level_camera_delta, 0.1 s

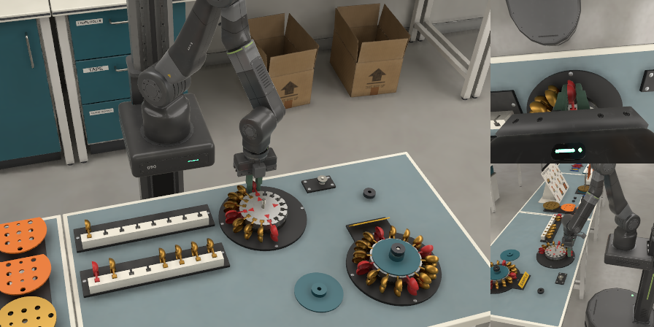R 65 1288 1392, 0 100 1, 95 0 30, 14. Base. Camera 1313, 2 65 76, 100 -3 0

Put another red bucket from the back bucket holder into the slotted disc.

R501503500500500500510
